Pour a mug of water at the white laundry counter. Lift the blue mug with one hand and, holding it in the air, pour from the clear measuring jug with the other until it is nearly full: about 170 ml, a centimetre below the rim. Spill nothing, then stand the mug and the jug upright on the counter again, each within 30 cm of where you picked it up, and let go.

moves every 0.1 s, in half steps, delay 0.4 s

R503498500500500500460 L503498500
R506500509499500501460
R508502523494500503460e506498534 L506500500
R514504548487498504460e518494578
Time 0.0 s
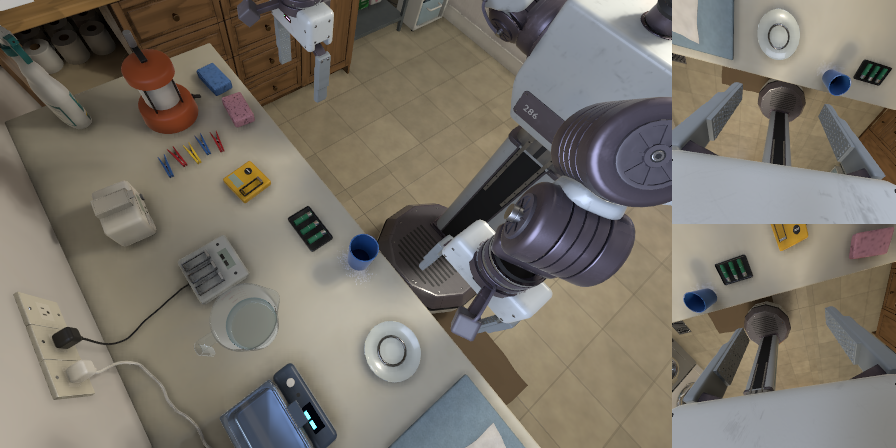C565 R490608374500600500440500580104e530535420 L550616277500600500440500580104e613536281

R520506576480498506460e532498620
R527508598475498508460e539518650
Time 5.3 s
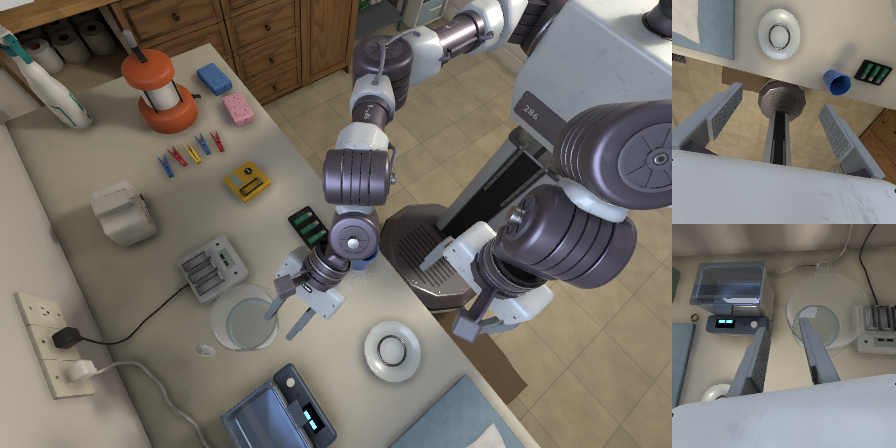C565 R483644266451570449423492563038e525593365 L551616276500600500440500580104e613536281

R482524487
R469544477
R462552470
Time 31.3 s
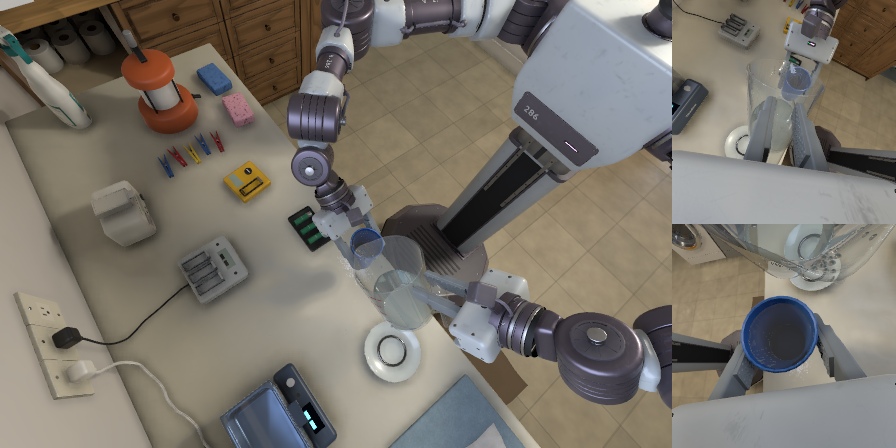C565 R529659305555567450432500427062e511599400 L534622281439560552565499576022e641567248

R506538509500494500500 L473582482523498526500
R504530504e504510479 L497580483520498523500
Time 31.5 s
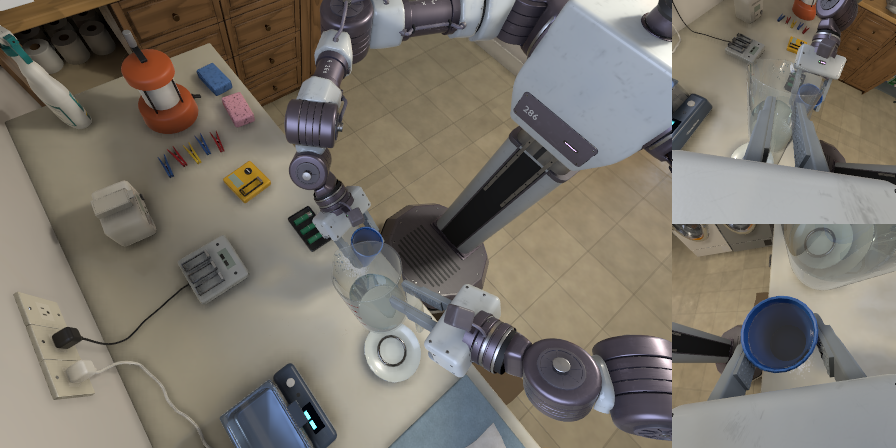C565 R529663307557567453437499423062e511600399 L526627279433549556564499577022e637577246

R506526503e504508482 L514570486515498521500
R504518504 L521554490513500518500
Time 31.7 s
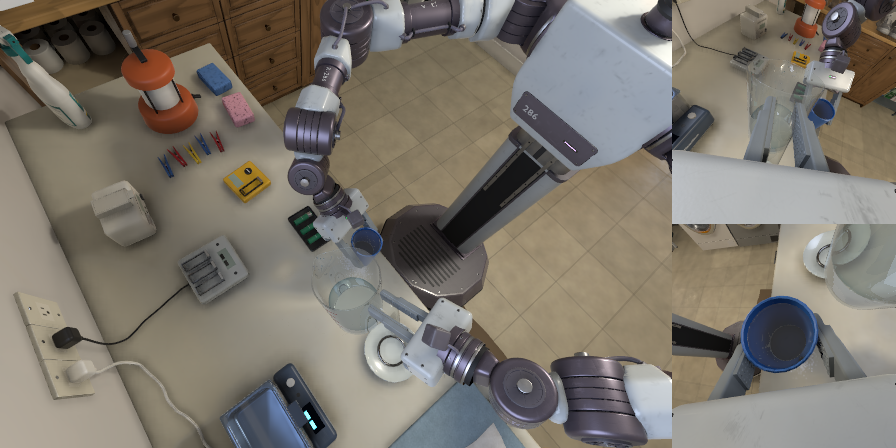C565 R530668308560567455440500420062e511602398 L519634277428538559563499578022e633589247

R503514503 L518536493511500514500
R500506503 L513516496507500510500
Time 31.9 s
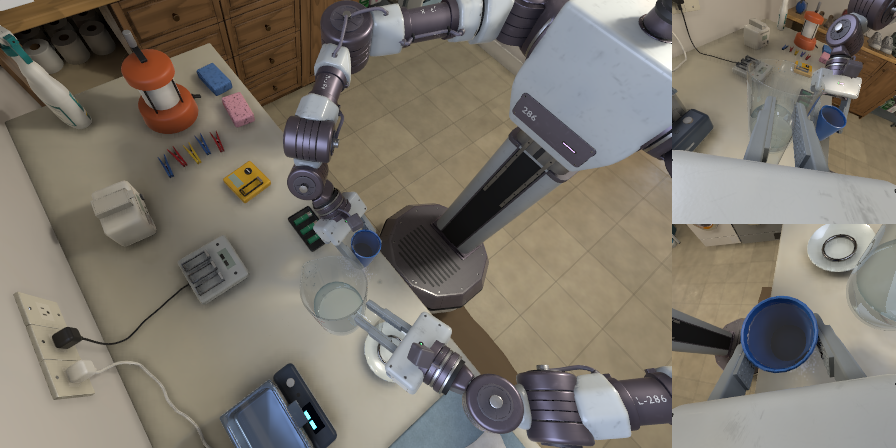C565 R530672309561567457442500419062e512603397 L516643274425527561563499578022e632601247

L507508499506500506500
R503498503 L504504501501500501500
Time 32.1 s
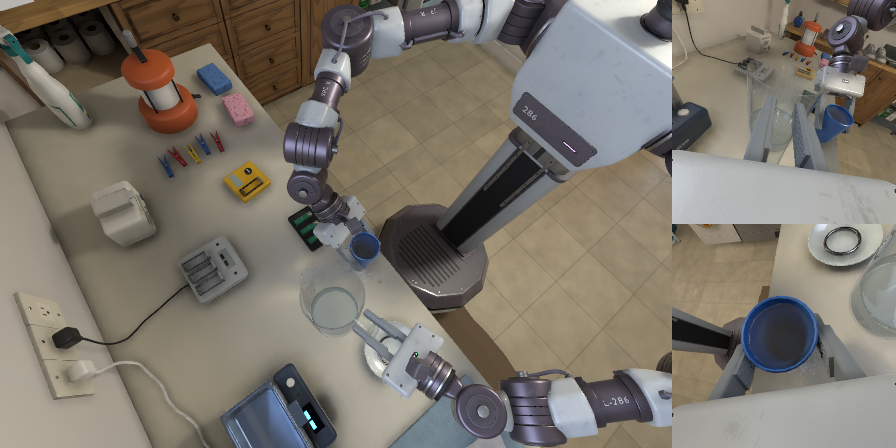C565 R531674309561567457442500419062e512604396 L518650273423518561562499578022e633610249

R503498503
hold
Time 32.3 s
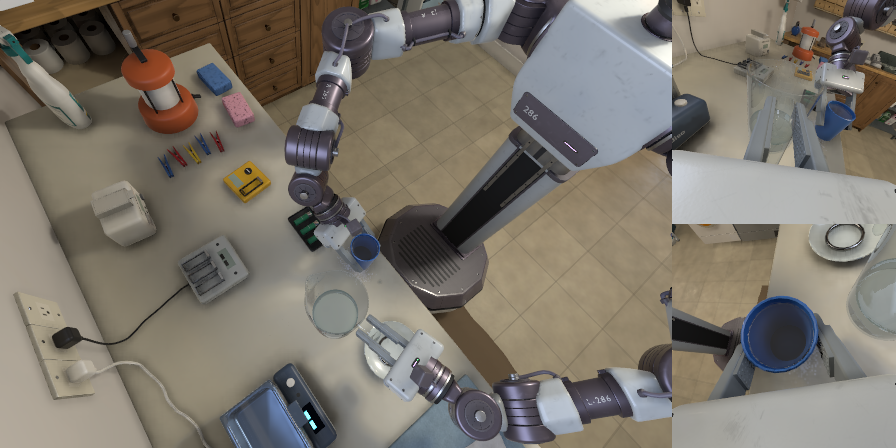C565 R531676309560567457442500419062e512604396 L520653272423512562563499578022e633615250

hold
hold
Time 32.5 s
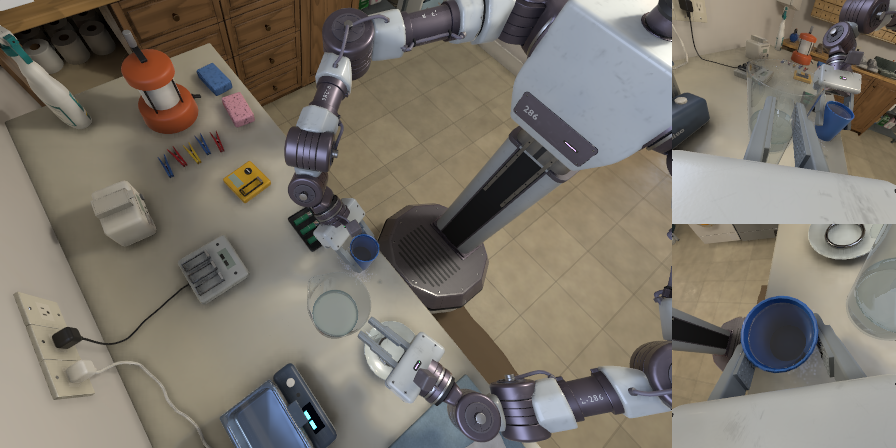C565 R530676309560567457442500419062e512605396 L520654271423510563563500578022e633616250

L501496501500500500500
hold
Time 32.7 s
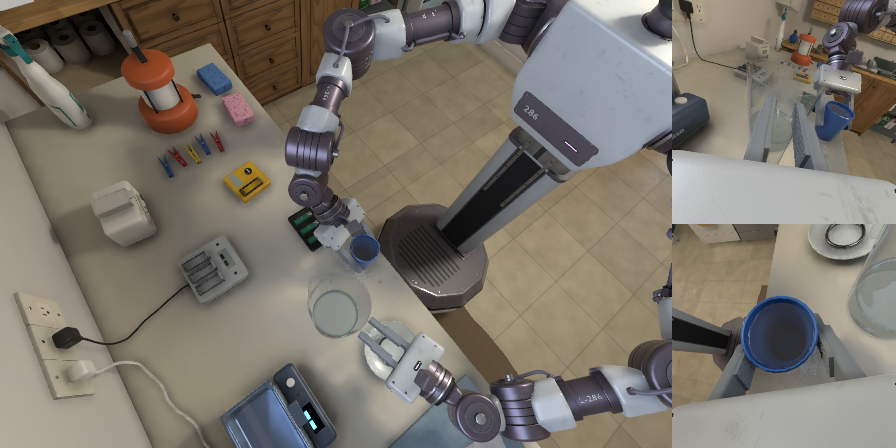C565 R531676309560567456442500419062e512605396 L520654271422509562563500578022e633616250

hold
hold
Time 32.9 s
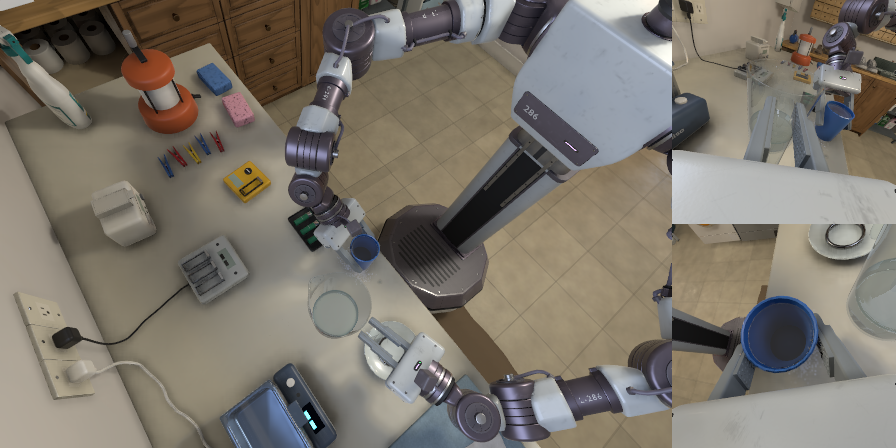C565 R531676309560567457442500419062e512605396 L520654271422509562563500578022e633616250

L503496503
hold
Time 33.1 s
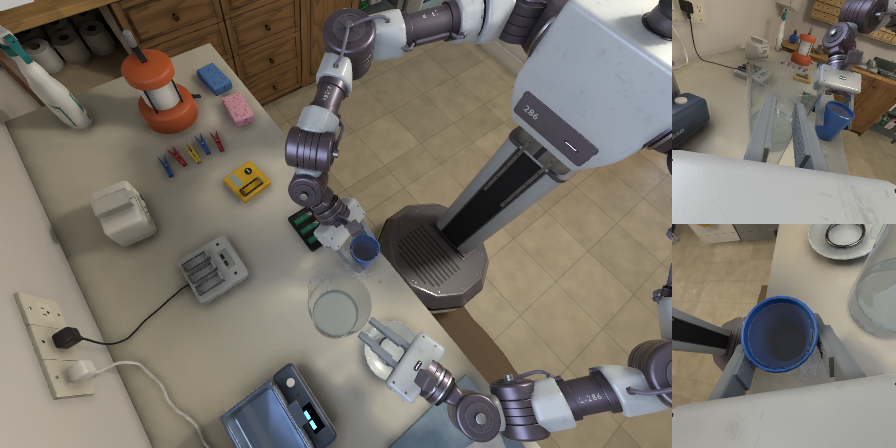C565 R531676309561567457442500419062e512605396 L520654271422509562563500578022e633616250

hold
hold
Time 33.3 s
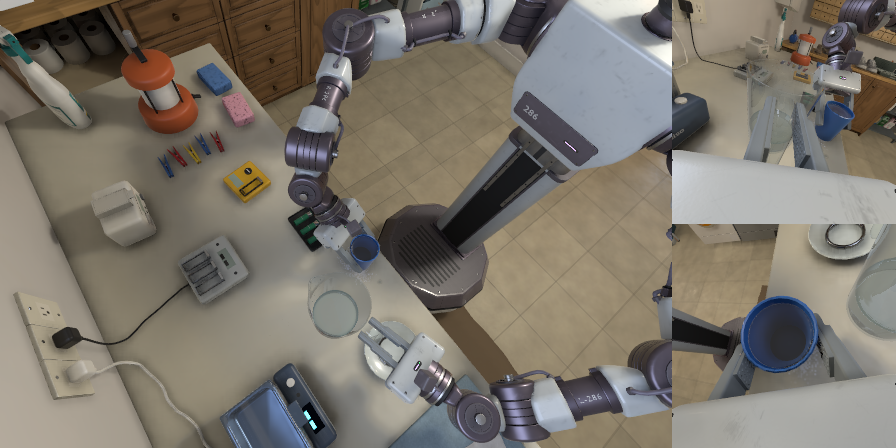C565 R531676309561567457442500419062e512605396 L520654271423510563563500578022e633616250

R500498503500500500529 L503496503500500500518
L503498503
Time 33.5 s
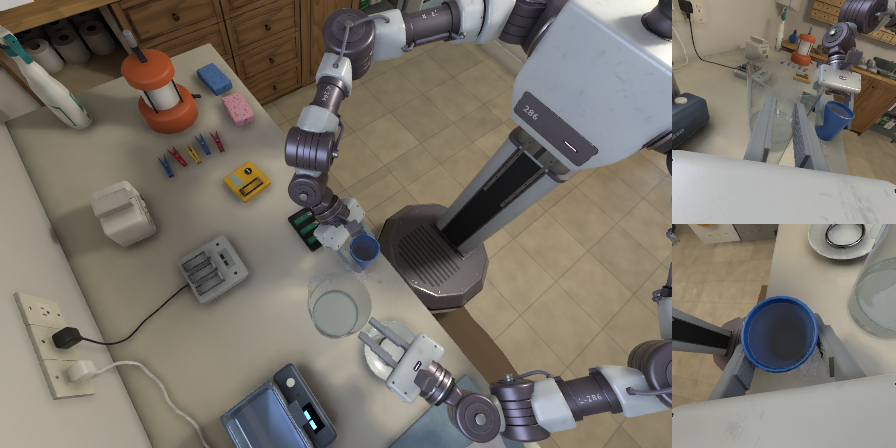C565 R531676309561567457442500419062e512605396 L520654271422510562563500578022e633616250

R503498503
hold
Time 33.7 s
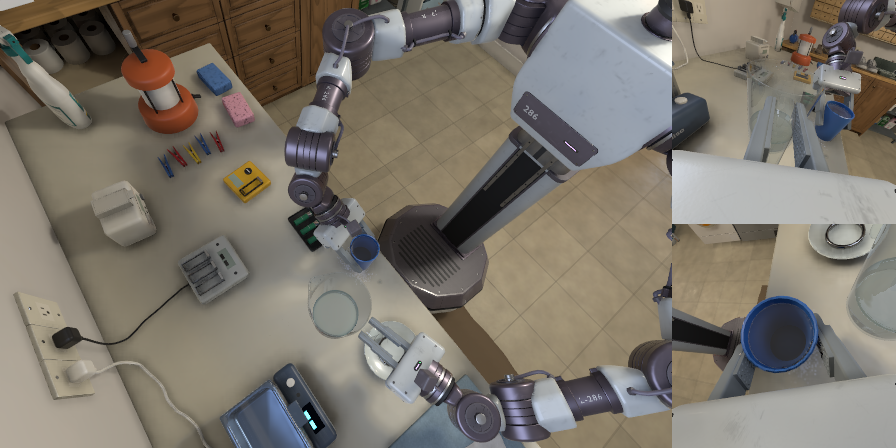C565 R531676309561567457442500419062e512605396 L520654271422510562563500578022e633616250

L500498503
hold
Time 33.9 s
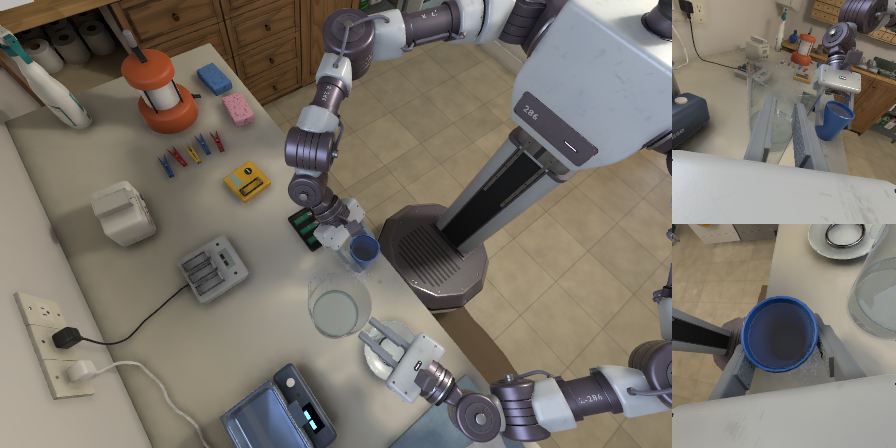C565 R530676309561567457442500419065e512604395 L520654271422510562563500578023e633616250

hold
R497494506 L507498499
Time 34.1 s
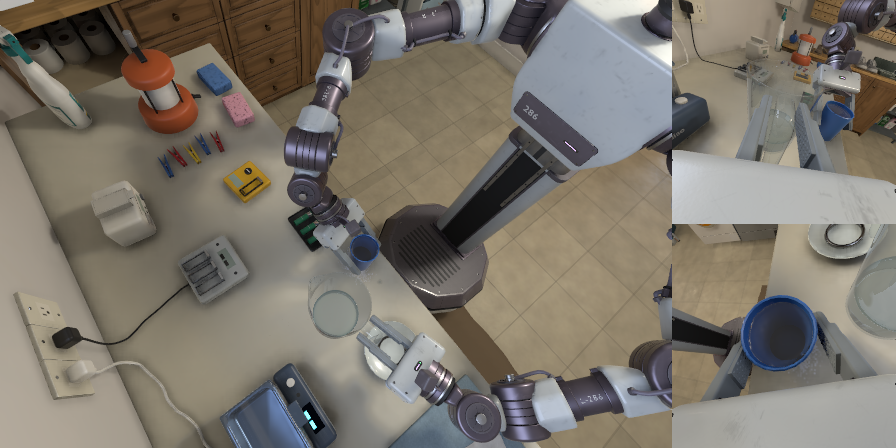C565 R530676309561567457442500419081e512605395 L520654271422510562563500578039e633616250

R493486510 L513498493500500497500
R479468518 L527492482
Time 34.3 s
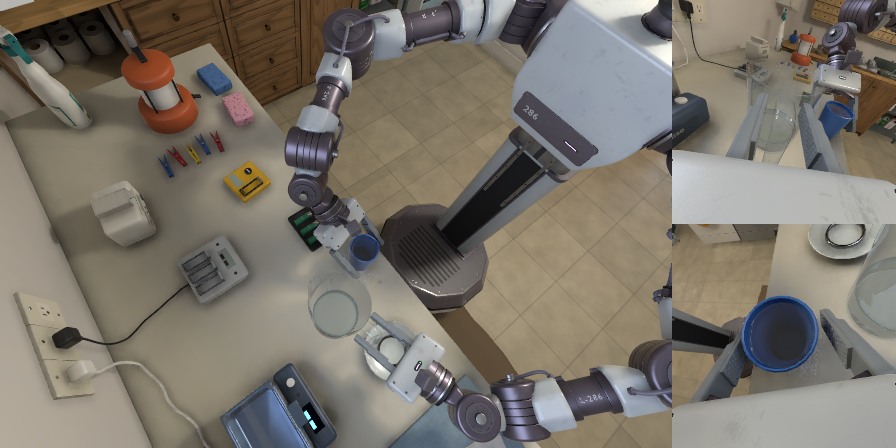C565 R531676309561567457442500419092e512605395 L520654271422510562563500578040e633616250

R467450527 L543480469
R457434534 L554466461
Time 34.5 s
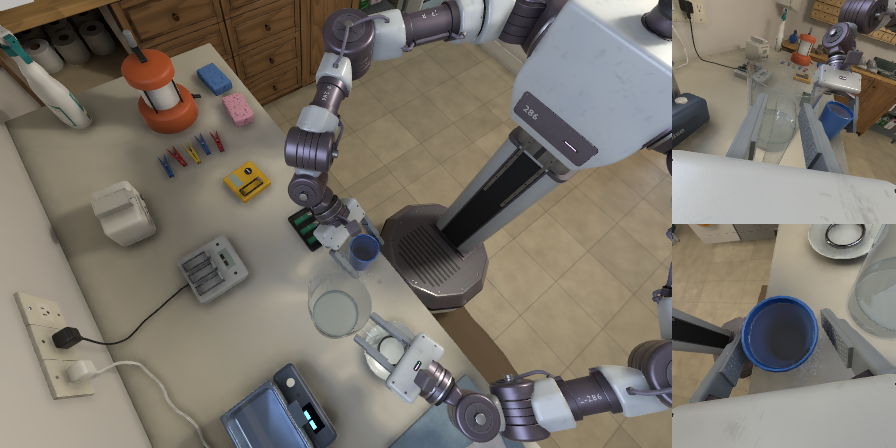C565 R530676309561567457442500419092e512604396 L520654271422510562563500578040e633616250

R456426538 L557450458
R459424535 L550440465
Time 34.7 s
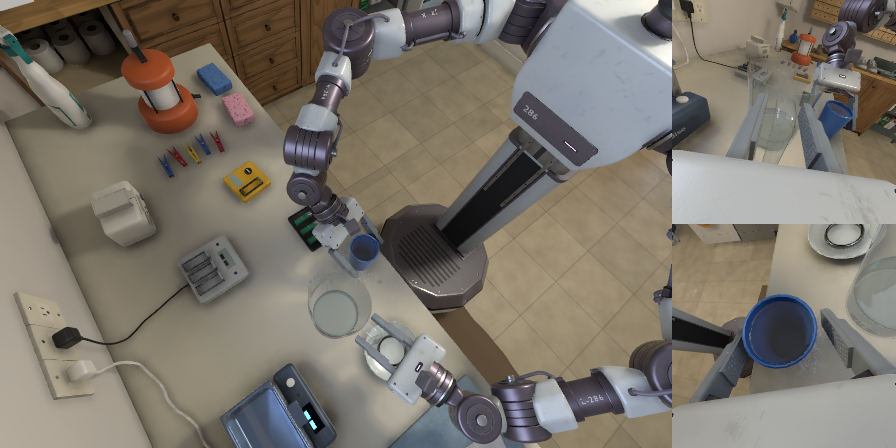C565 R529675310561567457442500419092e512603397 L522654270423510562563499578040e635615249

R466428528 L538438473
R477442520 L526450483
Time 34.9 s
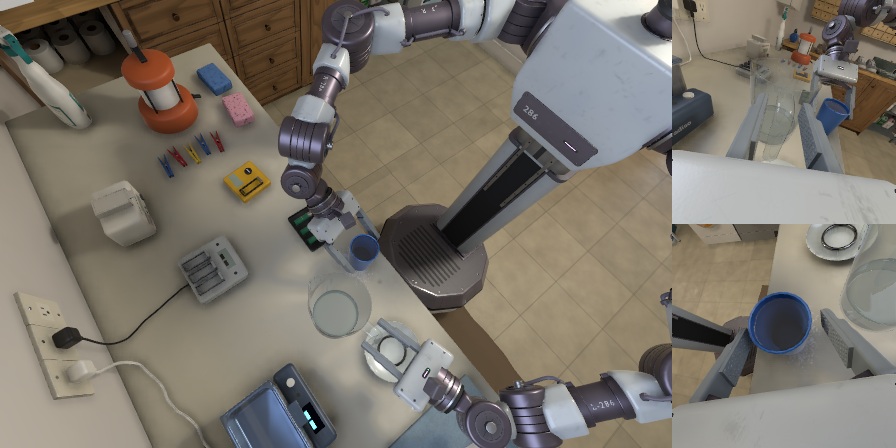C565 R525669313560567456442500419092e511598399 L526652266422511562563499578040e640613247

R486460514 L516464490
R494478508 L507478499
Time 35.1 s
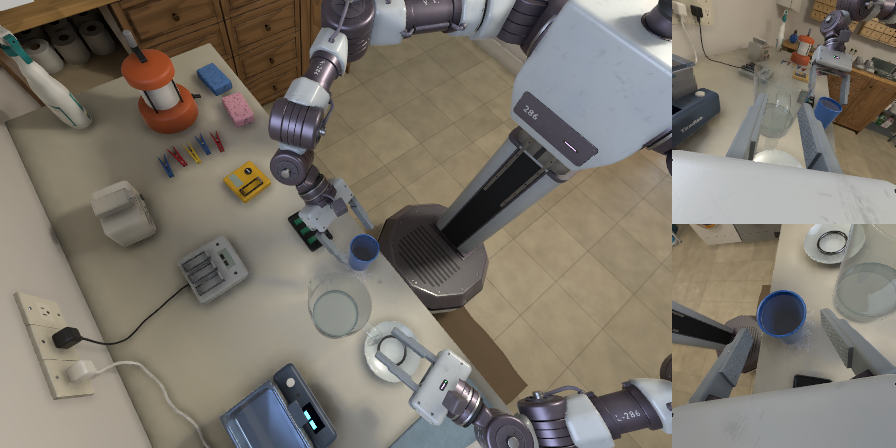C565 R520662316560567456441500419092e510593401 L532647262422510562562499578040e646609245

hold
hold
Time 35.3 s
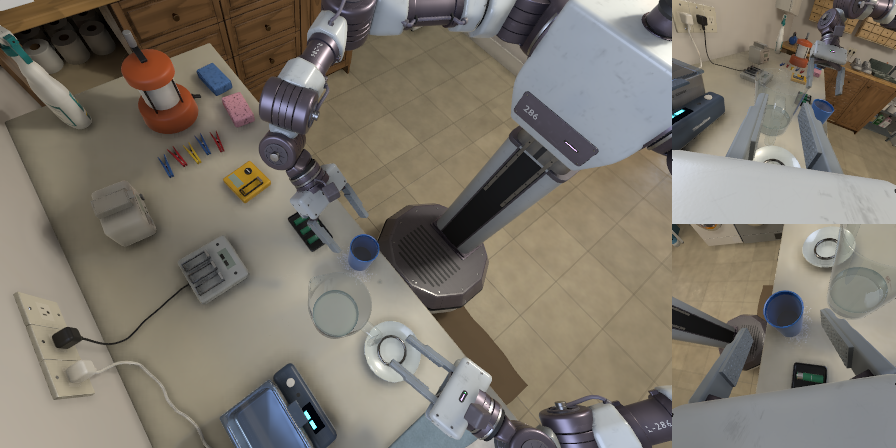C565 R517655318560567456441500419092e510589402 L535641259422510562563499578040e649606244

L503498503
hold
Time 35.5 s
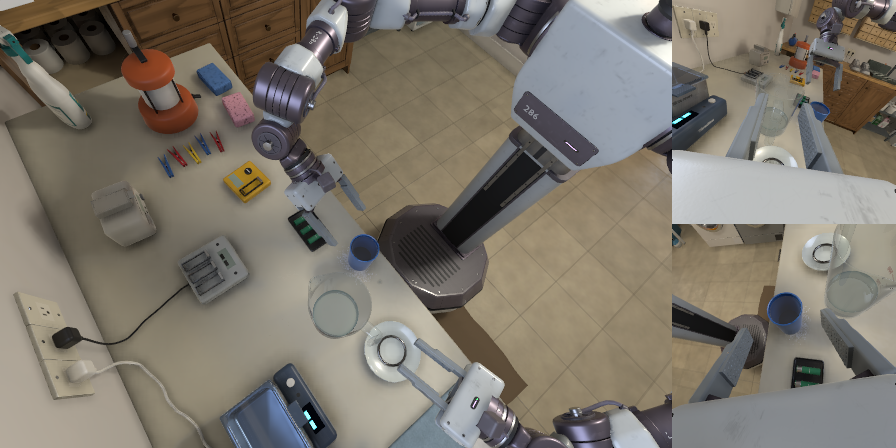C565 R516651320560567457442500419092e510587402 L537638258423511562563499578040e650605244

hold
hold
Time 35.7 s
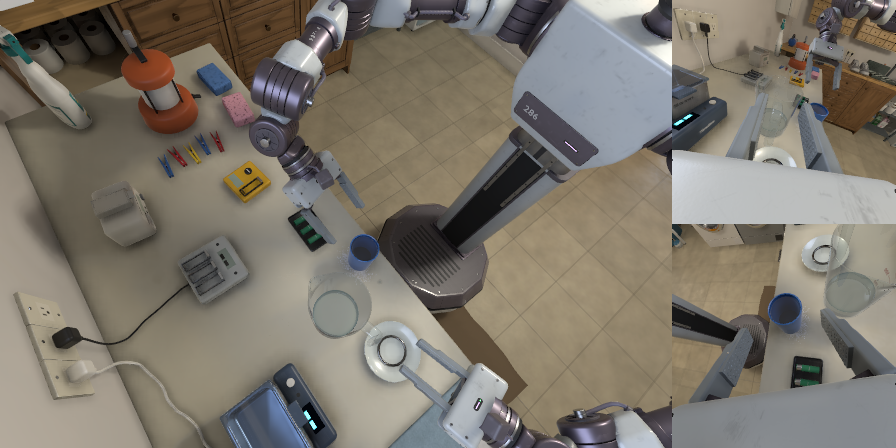C565 R515651320561567457442500419092e510587402 L536637258423511562563499578040e650604244

hold
hold
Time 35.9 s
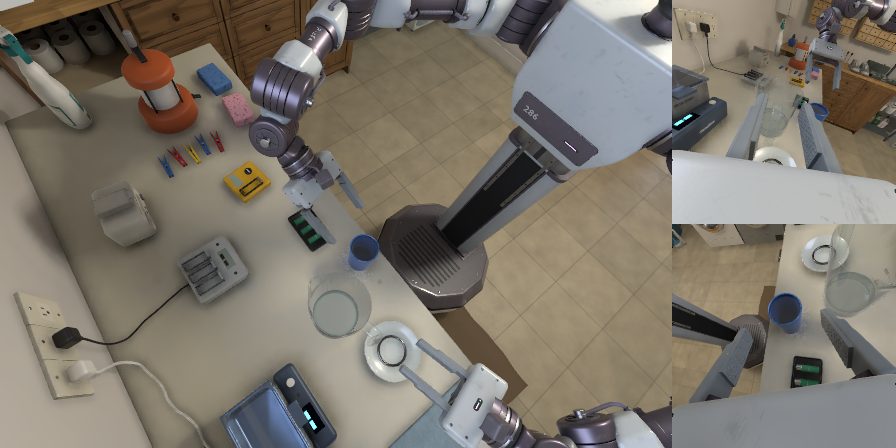C565 R515651320561567457442500419092e510587402 L537637258423510562563499578040e650604243

hold
hold
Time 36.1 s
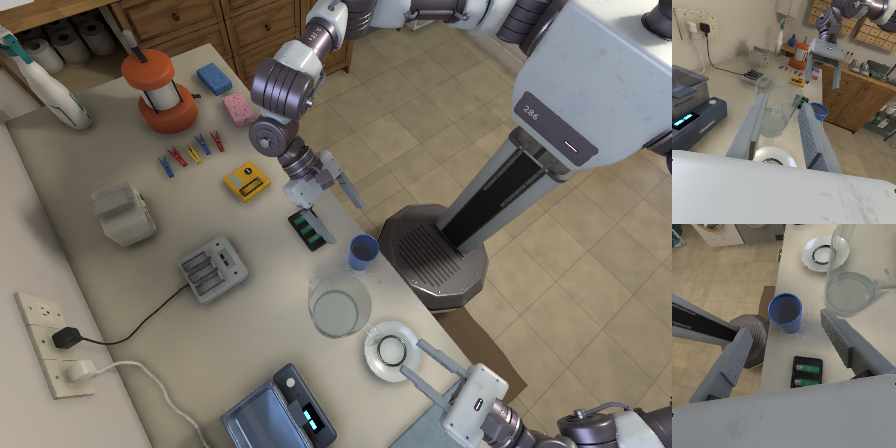C565 R515651320561567457442500419092e510587402 L537637258423510562563499578040e650604243

hold
hold
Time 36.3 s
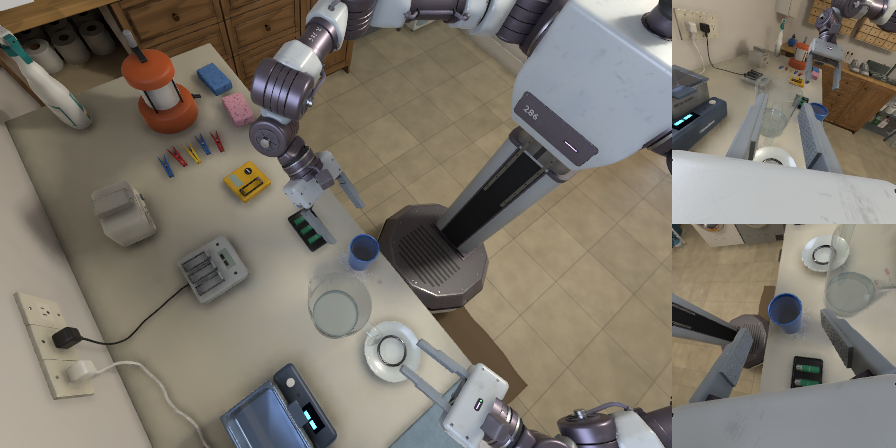C565 R515651320561567457442500419092e510587402 L537637258423510562563499578040e650604243

hold
hold
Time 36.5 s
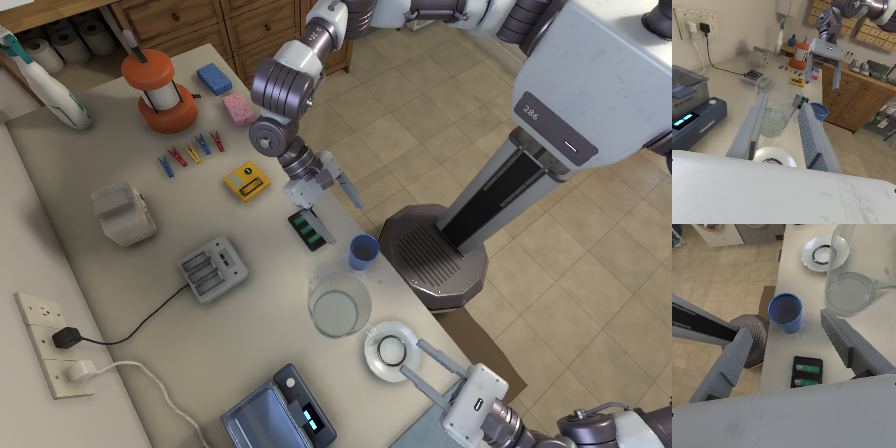C565 R515651320561567457442500419092e510587402 L537637258423510562563499578040e650604243

hold
hold
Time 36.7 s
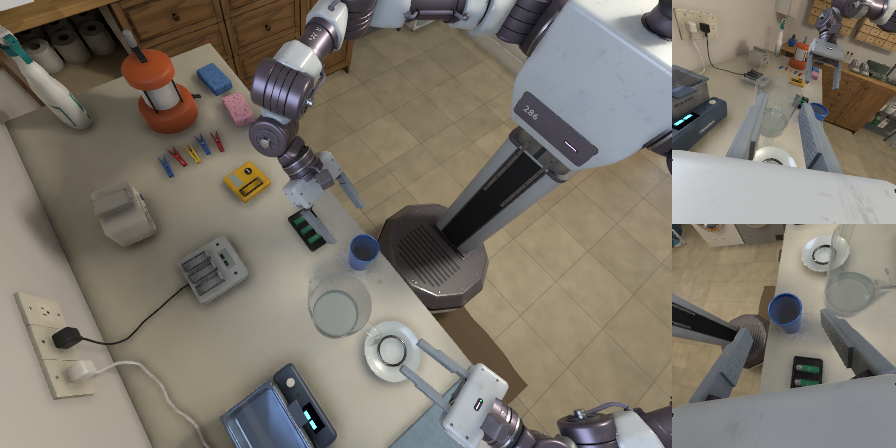C565 R515651320561567457442500419092e510587402 L537637258423510562563499578040e650604243

hold
hold
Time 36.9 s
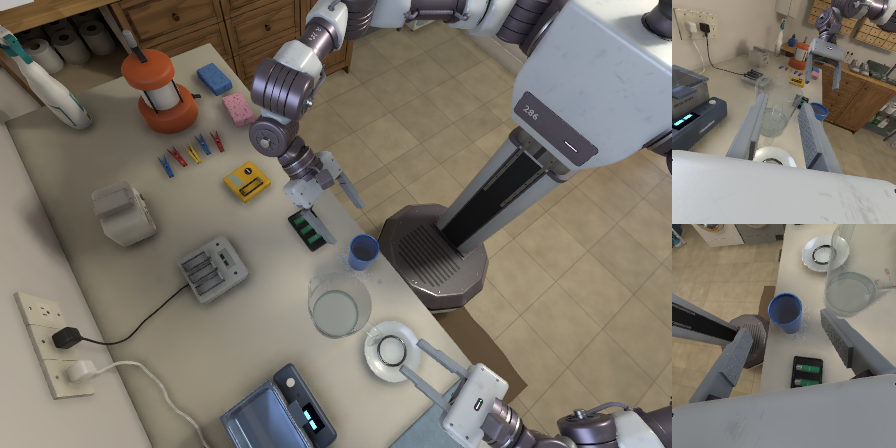C565 R515651320561567457442500419092e510587402 L537637258423510562563499578040e650604243

hold
hold
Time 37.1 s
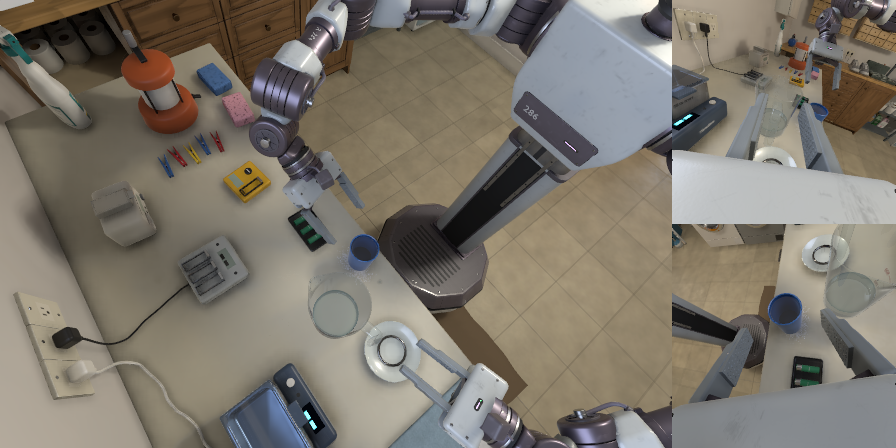C565 R515651320561567457442500419092e510587402 L537637258423510562563499578040e650604243

hold
hold
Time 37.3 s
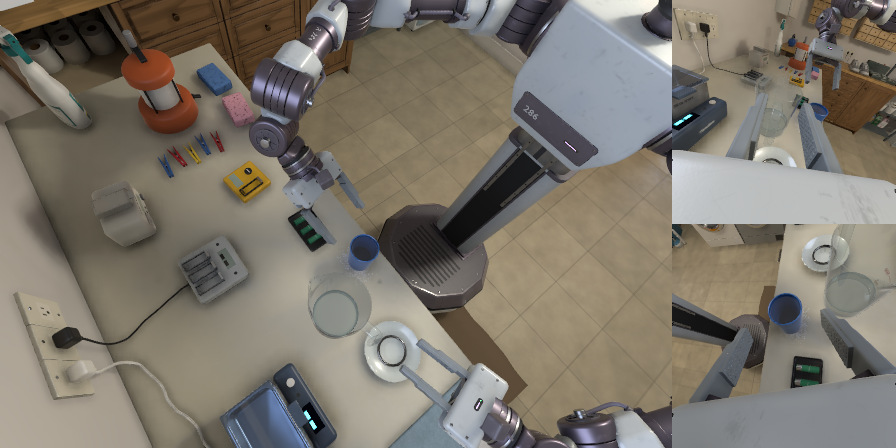C565 R515651320561567457442500419092e510587402 L537637258423510562563499578040e650604243

done
